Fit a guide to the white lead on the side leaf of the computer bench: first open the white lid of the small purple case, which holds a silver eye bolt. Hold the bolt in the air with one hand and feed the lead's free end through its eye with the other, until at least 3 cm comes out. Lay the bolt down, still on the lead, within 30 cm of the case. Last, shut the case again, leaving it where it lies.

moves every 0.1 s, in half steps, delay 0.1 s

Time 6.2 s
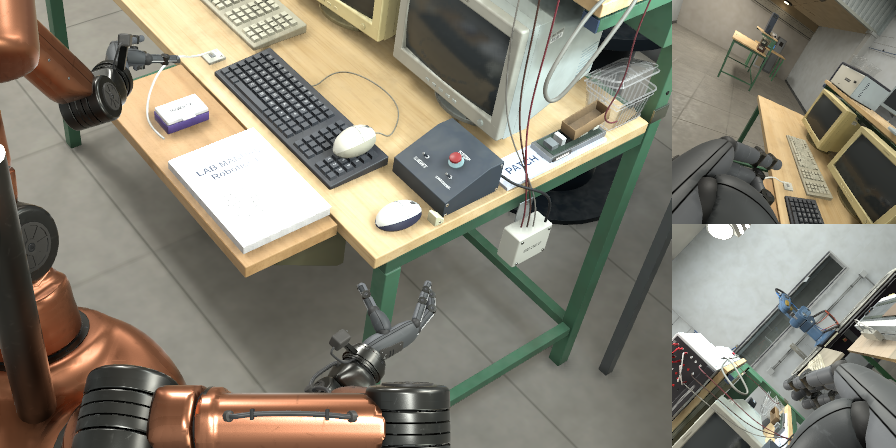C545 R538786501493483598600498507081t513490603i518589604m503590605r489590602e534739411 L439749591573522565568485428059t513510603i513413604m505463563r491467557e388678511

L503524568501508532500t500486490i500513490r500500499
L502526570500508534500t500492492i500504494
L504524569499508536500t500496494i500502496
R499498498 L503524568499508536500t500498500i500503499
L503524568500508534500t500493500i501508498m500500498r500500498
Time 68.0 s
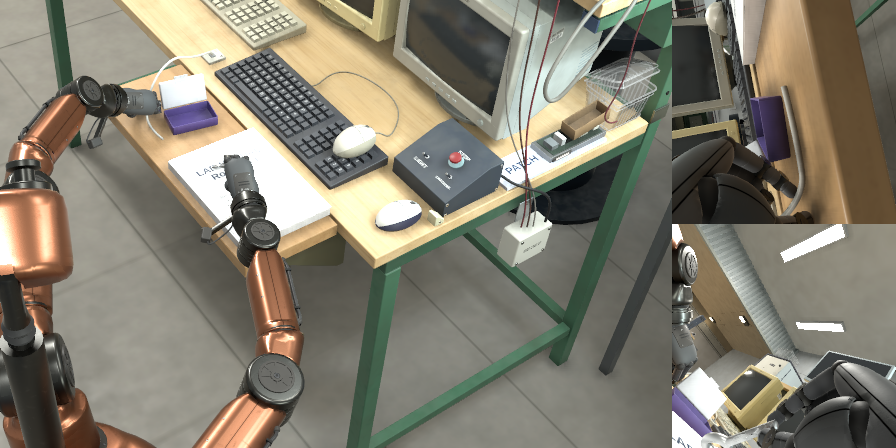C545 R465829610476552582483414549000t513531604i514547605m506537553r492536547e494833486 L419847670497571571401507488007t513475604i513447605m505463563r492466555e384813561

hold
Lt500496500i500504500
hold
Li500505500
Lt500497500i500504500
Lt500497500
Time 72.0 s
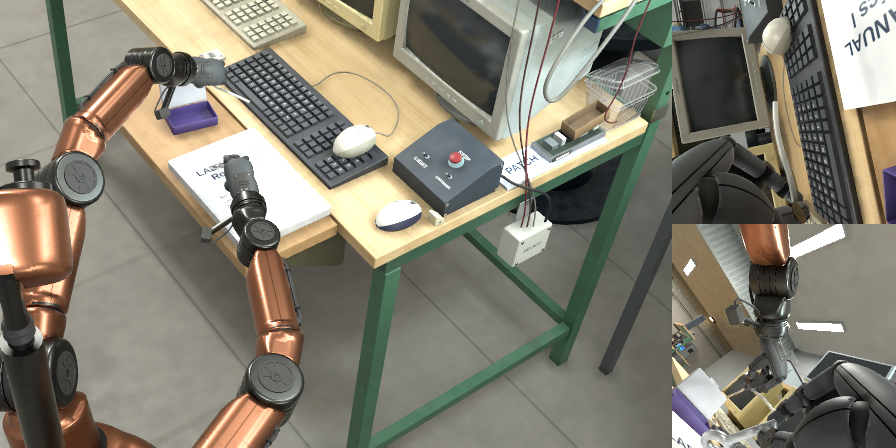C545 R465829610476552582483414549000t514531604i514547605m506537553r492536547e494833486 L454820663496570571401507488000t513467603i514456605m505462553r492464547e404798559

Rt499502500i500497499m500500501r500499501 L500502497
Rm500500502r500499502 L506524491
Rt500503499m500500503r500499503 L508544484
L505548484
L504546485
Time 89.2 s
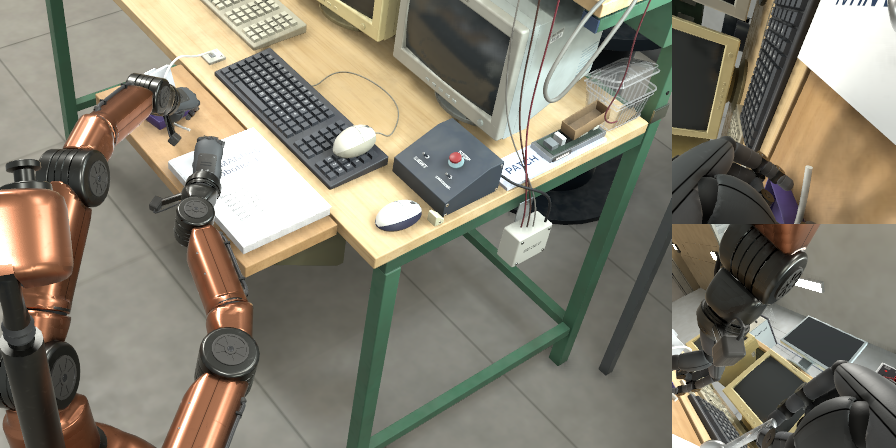C545 R456826619507556582502417556000t513531604i513548605m506537557r492535551e476828493 L438843659478592531431508428019t512482604i513438605m505464563r492466555e408790555

L485498511
L488496511
hold
L497498502
hold
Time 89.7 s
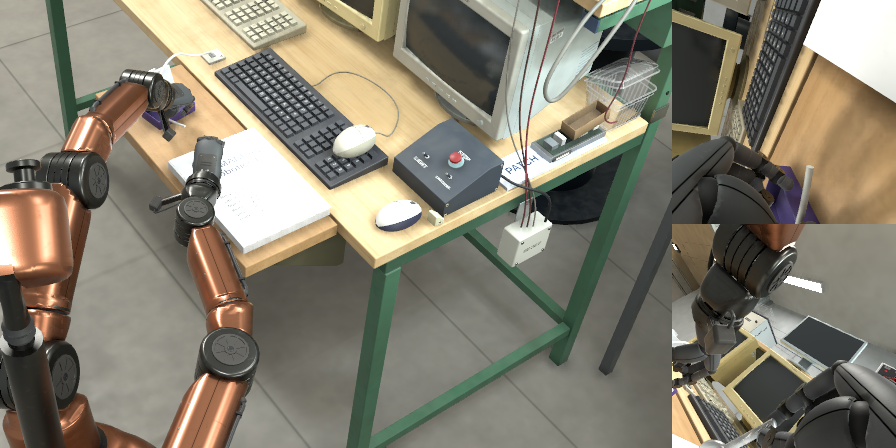C545 R456826619507556582502417556000t513531604i513548605m506537557r492535551e476828493 L435843661478592531431508428019t512483604i513438605m505464563r492466555e407793557

hold
L507500492
L513502488
L516500488
L516502488
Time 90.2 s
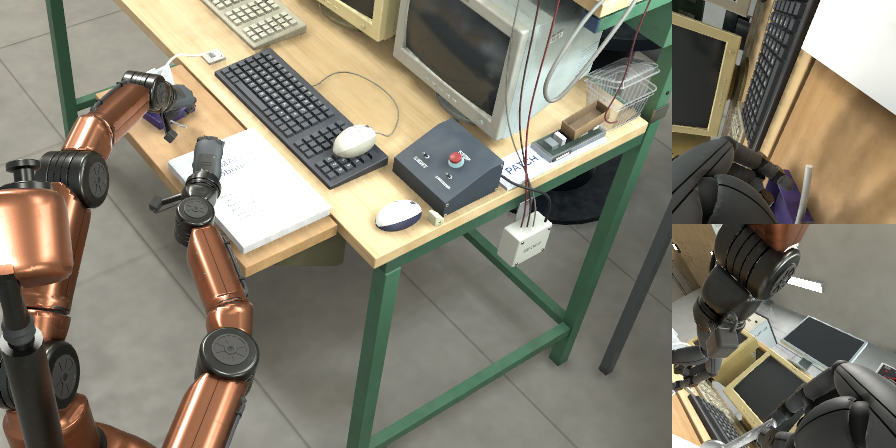C545 R456826619507556582502417556000t513531604i513548605m506537557r492535551e476828493 L436843660478592531431508428019t512483604i513438605m505464563r492466555e407792556

L510504490
L498504491
L491502492
L490500490
L494500492
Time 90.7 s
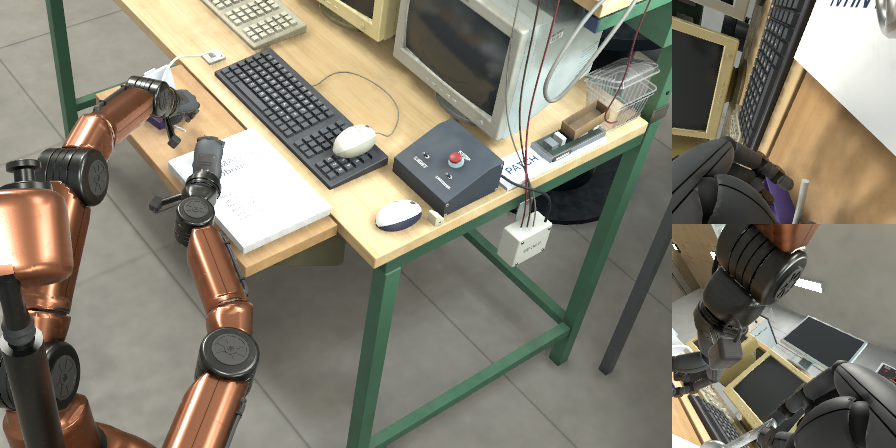C545 R456826619507556582502417556000t513531604i513548605m506537557r492535551e476828493 L437844658478592531431508428019t512483604i513438605m505464563r492466555e407789554

hold
hold
hold
L492496499
L483494497500502500500
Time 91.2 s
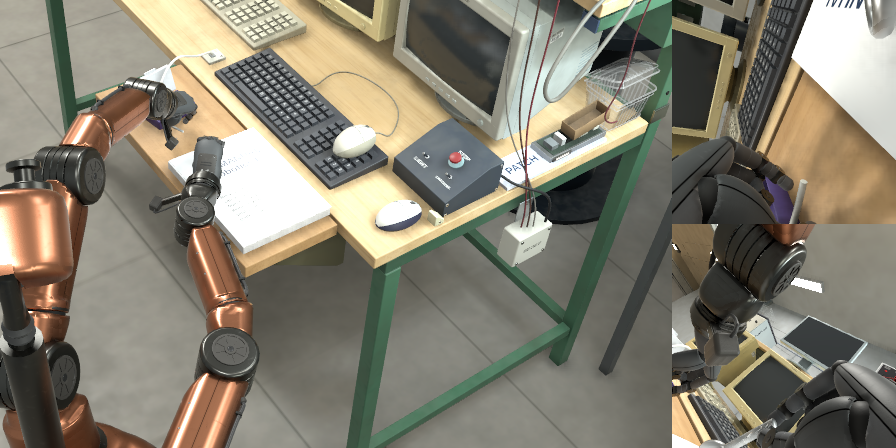C545 R456826619507556582502417556000t513531604i513548605m506537557r492535551e476828493 L437844657478592531431508428019t512483604i513438605m505464563r492466555e407787554

L481494501500508500500
L484494505500516500500
L483496507500518500500
L483494507500516500500
L488496504
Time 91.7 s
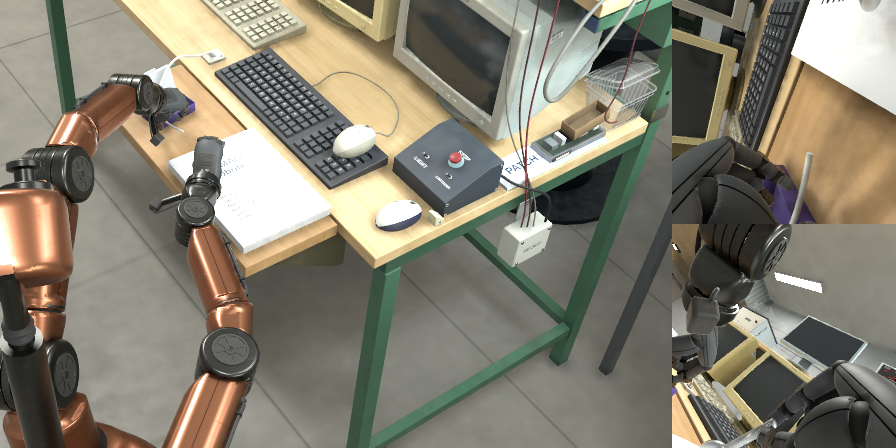C545 R456826619507556582502417556000t513531604i513548605m506537557r492535551e476828493 L432843658481592533424508435019t512483604i513438605m505464563r492466555e401789555

L496498501
hold
hold
Lt500495500i500505500
L500502500500502500500
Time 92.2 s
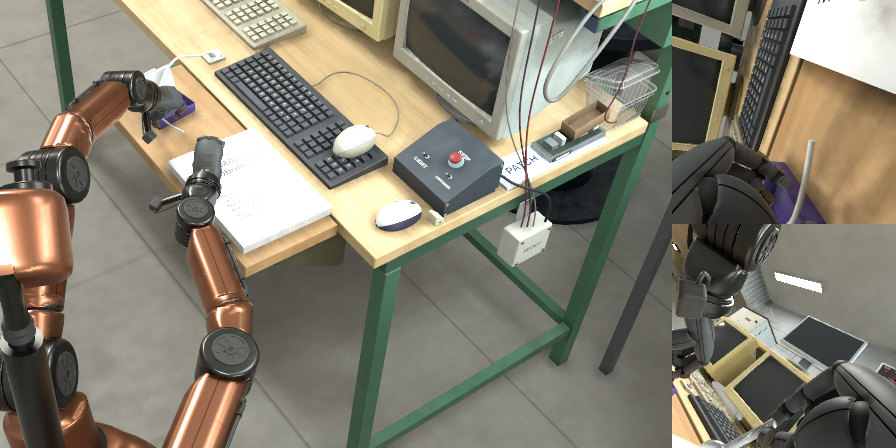C545 R456826619507556582502417556000t513531604i513548605m506537557r492535551e476828493 L431843658482592534422508438019t512483604i513438605m505464563r492466555e399791556

Lt500495500i500505500
Lt500496500i500506500
Lt500496500i500505500
Lt500496500i500506500
Lt500496500i500506500
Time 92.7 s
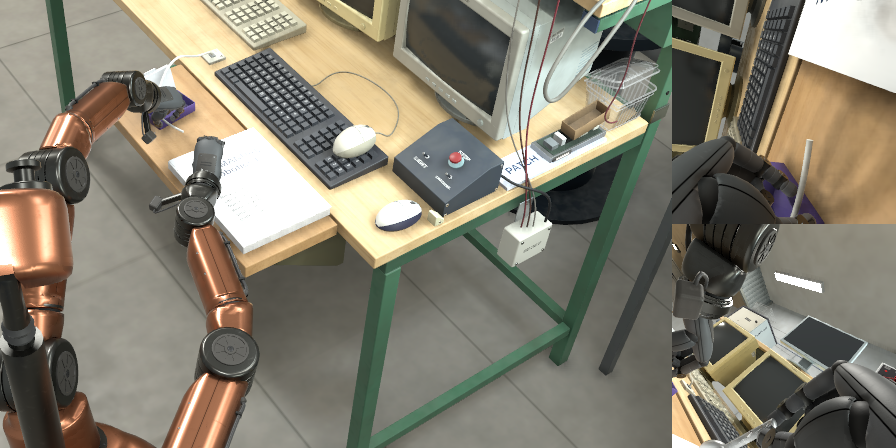C545 R456826619507556582502417556000t513531604i513548605m506537557r492535551e476828493 L431843659483592534422508439009t513476604i513446606m505464562r492466555e399791556

Lt500496500i501506500
Lt500496500i501506500
Lt500496500i501506499
Lt500495500i501506499
Lt500495500i501505499
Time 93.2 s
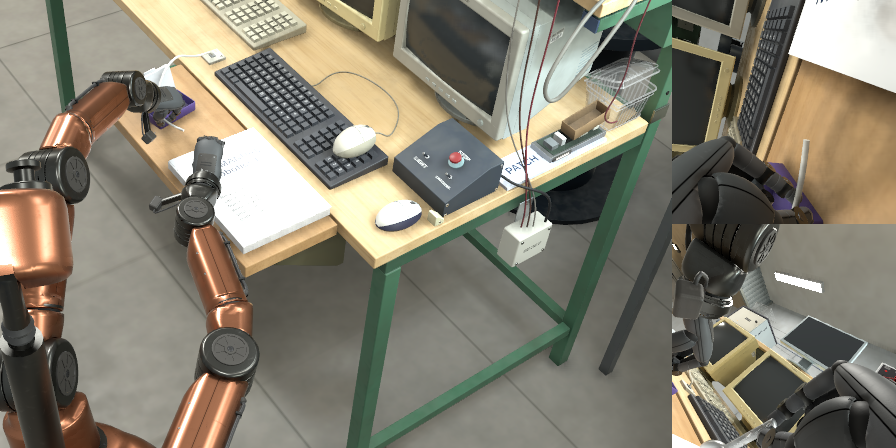C545 R456826619507556582502417556000t513531604i513548605m506537557r492535551e476828493 L431843659483592534422508438000t513470605i514455606m505464562r492466555e399791556

Lt500495500
Lt499499499i500506498
Lt500493498i501507498
Lt501485494i502515494m500500498r500500498
Rt501504499i500498500 L500498497t502477491i504521490m500500497
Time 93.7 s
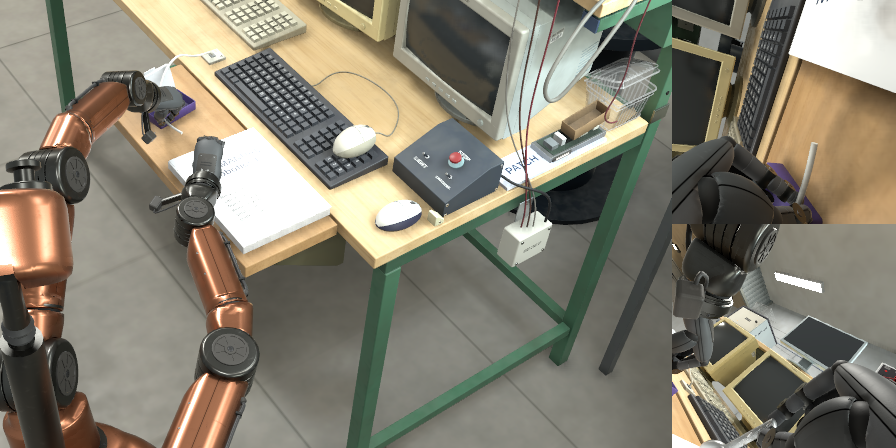C545 R456826619507556582502417556000t513531604i513548605m506537557r492535551e476828493 L431843659483592534422508438000t513469605i514457606m505464562r492466555e399791556

L500492497t502476490i503522489r500500497
L506486495500502500500m500500497
Ri501495499 L522482486499514498500m500500497r500500498
L538482474499526498500r500500498
L545484470499532498500m500500497r500500498
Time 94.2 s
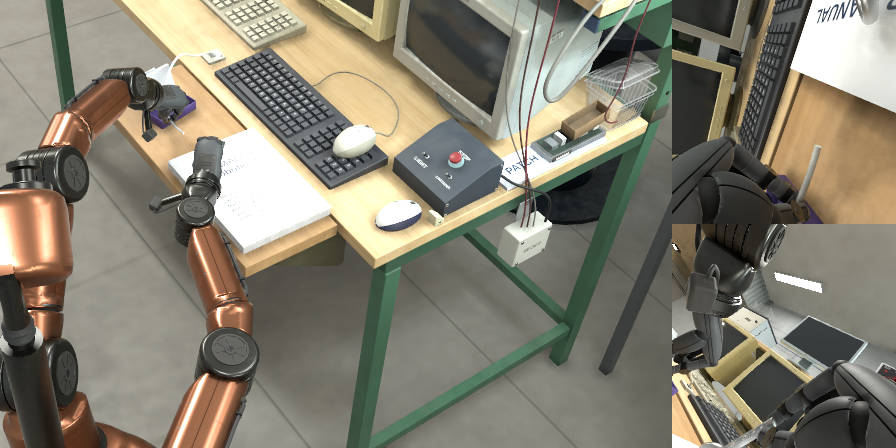C545 R456826619507556582502417556000t513532604i513549606m506537557r492535551e476828493 L433841657484593534419508442000t512467605i514458605m505464558r492466552e399790555

L547486470498532497500r500500498
Ri500497499 L546486471498532497500m500500497r500500498
Rt500502499i500498499m500500501 L541488472498530497500r500500498
Rt500502500r500499501 L528492477499522498500m500499498r500499498
Rt500501500m500500502 L517496483499512498500
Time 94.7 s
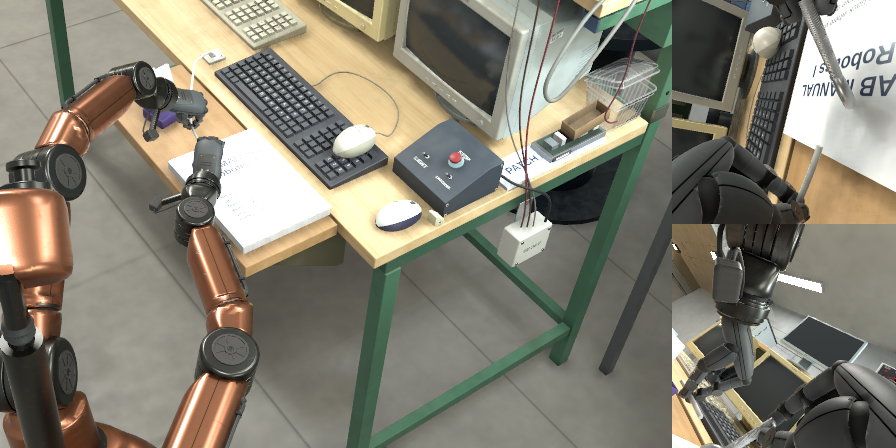C545 R456826619507556582502417556000t513531604i513548606m506537557r492535551e476828493 L446837649498593536405509470000t512467605i514458605m505463554r492466549e398790555

Rt500503499i501497499r500499501 L514498485499508498500m500499499
Rr500500501 L512498486500508500500r500499499
Rt500503499i500498499 L507498490
Rt500504499i500496499
Rm500500499r500500499
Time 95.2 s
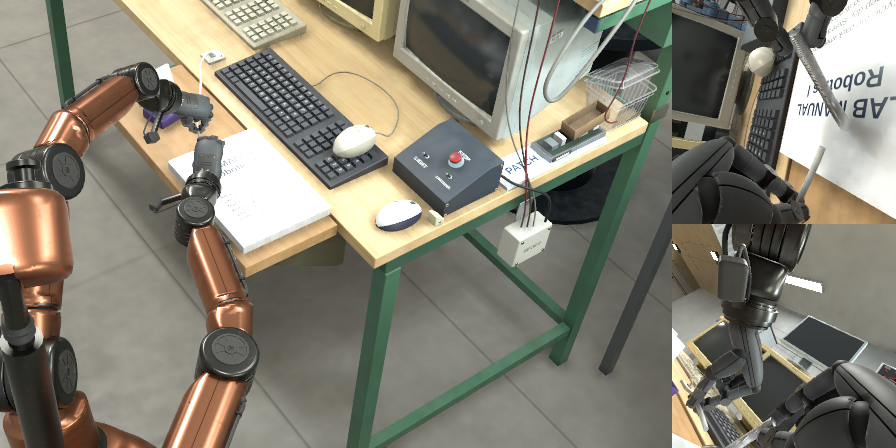C545 R456826619507556582502417556000t513531604i513548605m506537559r492534552e476828493 L449837646500593536403509476000t512467605i514458605m505462553r492464547e397789555

Ri501495499
R499496498
R492494503
R486492505503498500500
R483492507504496499500t500503499i500497499
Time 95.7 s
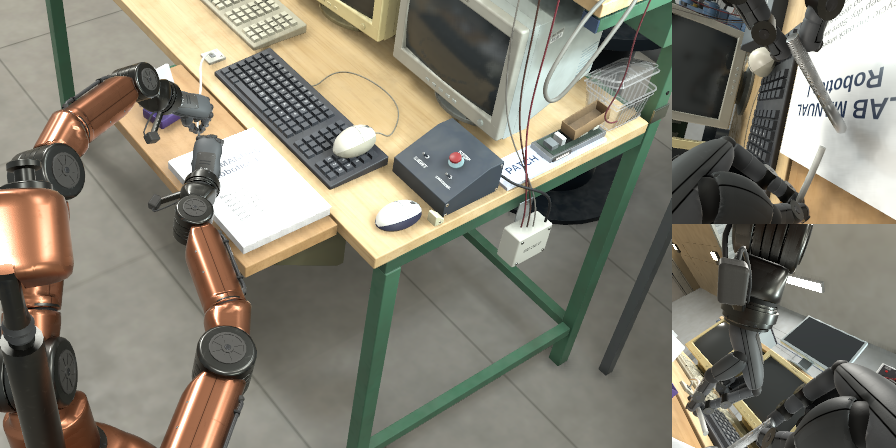C545 R455826619507556582502417556000t513531604i514548606m506537558r492534552e475827493 L449837646500593536404510476000t512467605i514458605m505462553r492464547e397789555

R486492508503496500500t500502499i500498499
R489494508503498500500m500500501r500500501
R490496507504498499500t500502500i500499500
R493498508t501504499i501496499
R495500506504500499500
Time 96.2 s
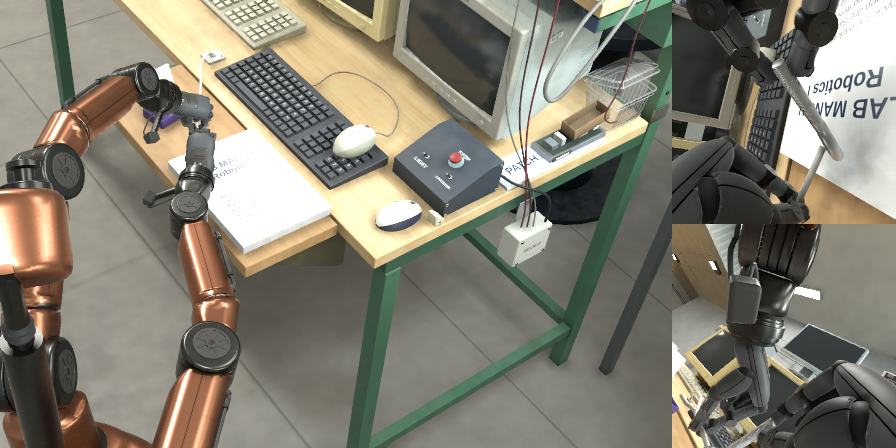C545 R452824622504554584500416554000t513531604i513548606m506536559r492534552e469827495 L449837646500593536404510476000t512467605i514458605m505462553r492464547e397789555

R495502504507500500500m500500499r500500499
R497504502510500500500t500504499
R497504502513500501500t500503499
R496506501513500501500i500497499
R497504500513500501500t500502500i500498499m500500501r500500501
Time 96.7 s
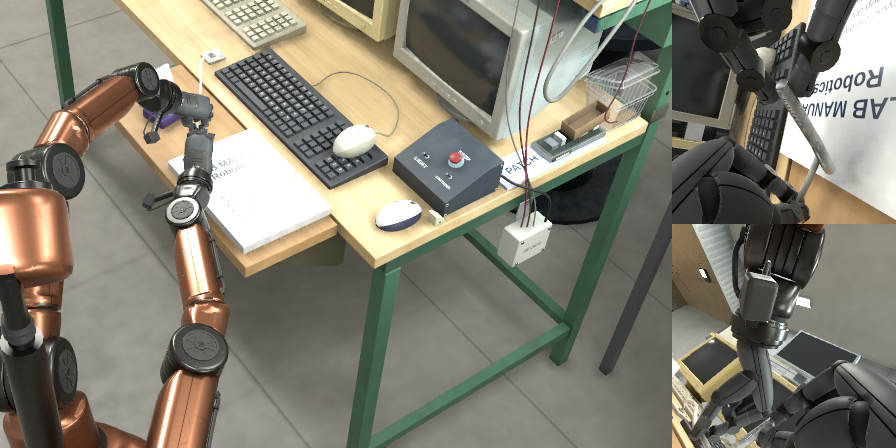C545 R450826624504547588500412547000t513531604i514548606m506537558r492534551e463830496 L449837646500593535404510476000t512467605i514458605m505462553r492464547e397789555

R499504498513500498500
R496504498513500498500
R496502498513498501500m499500501r500500501
R498500497i500498500
Rt500501500i500499500m500500501r500500501
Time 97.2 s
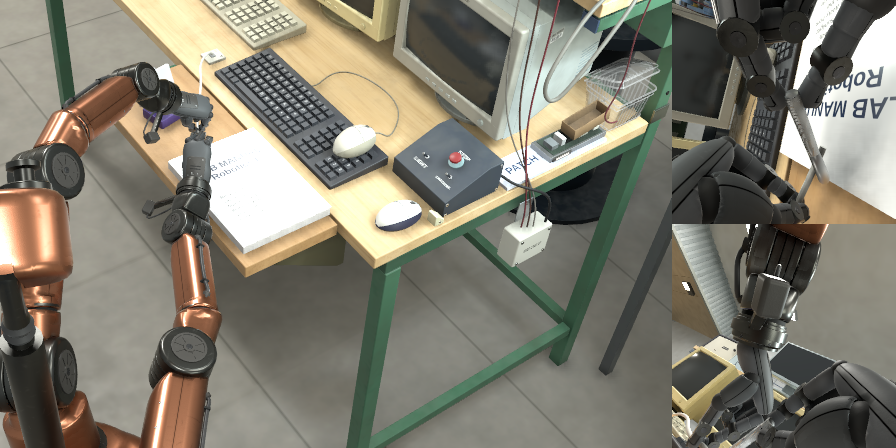C545 R450827624504537593499407537000t513531605i513548605m505537559r492534553e458833496 L449837646500593535404510476000t512467605i514458605m505462553r492464547e397789555

Rm500500501
Rr500500501
R500498500502500499500m500500501 Lt503479491i504520490
Lt503480492i504519491
R498498497502498499500 L501498494t502482493i503518492
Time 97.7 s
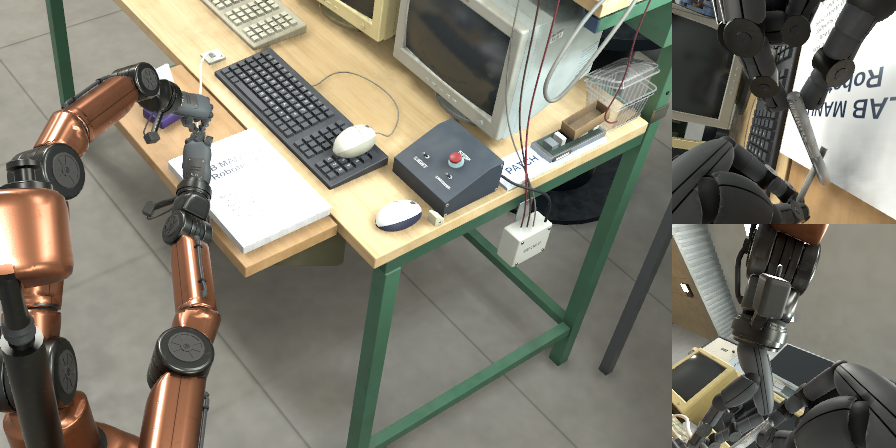C545 R450827624504536593499407536000t513530605i513548606m505536561r492534554e458833496 L449837646500593536403510476000t512466605i514458605m505462553r492464547e397789555

R498500497503498500500 L501498492i503517492
R495500496502498499500 Lt502483493
R489502495498498491500 L501498494
R494508495497500485500t500500499i500501500m500500502r500500502 Li503517493
R494510492495500484500i500501500 Lt502484494
